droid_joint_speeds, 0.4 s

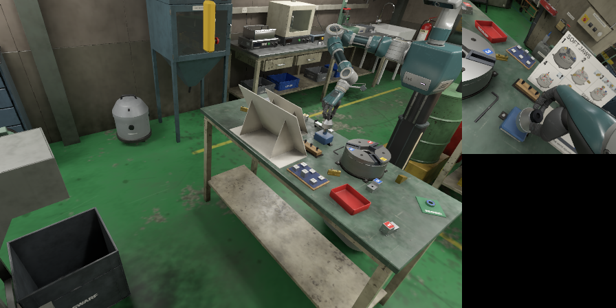R joints 101 59 -125 129 -142 54 -99, 456 -146 972, -2 0 -100, 98 18 -2, 25, tips 15 26 125, 24 66 125, 6 66 125, -10 42 56, -22 42 51. Torso joints 779. Base. Camera 1560 752 1618, -41 -71 -58, -89 46 6

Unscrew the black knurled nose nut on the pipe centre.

[-0.29, -0.68, 0.41, -0.22, 0.60, 1.58, 2.00, 0.64, 0.000, -0.011, -0.003, 0.000, 0.008, 0.000, 0.000, 0.008, 0.000, 0.001, -0.002, 0.014, 0.001, -0.003, 0.009, -0.005, 0.000, 0.000, 0.000]
